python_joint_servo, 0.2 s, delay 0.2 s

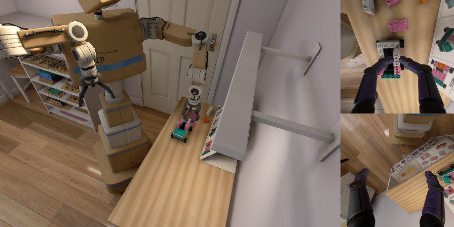R joints 115 15 -88 123 -84 24 109, 283 -122 1081, 0 0 -100, 0 100 0, 126, tips 0 -74 146, 0 74 147. L joints 94 36 -118 83 -65 7 -5, 425 327 881, -2 -2 -100, 79 62 -3, 9, tips 0 11 145, 0 -14 146. Torso joints 556. Base. Camera 1023 -150 1660, -62 36 -70, 46 89 5
right.servo_j([2.011, 0.264, -1.538, 2.142, -1.462, 0.425, 1.908])
right.gripper.move(0.126)
right.move_thumb(0.000, -0.074, 0.146)
right.move_index(0.000, 0.074, 0.147)
left.servo_j([1.636, 0.632, -2.051, 1.442, -1.131, 0.126, -0.085])
left.gripper.move(0.009)
left.move_thumb(0.000, 0.011, 0.145)
left.move_index(0.000, -0.014, 0.146)
torso.move(0.556)
base.move(0.000, 0.000, 0.000)

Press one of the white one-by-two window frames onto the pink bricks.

right.servo_j([2.011, 0.264, -1.539, 2.140, -1.462, 0.426, 1.906])
left.servo_j([1.618, 0.625, -2.055, 1.427, -1.118, 0.121, -0.092])
left.gripper.move(0.000)
left.move_thumb(0.000, -0.010, 0.133)
left.move_index(0.000, 0.018, 0.127)
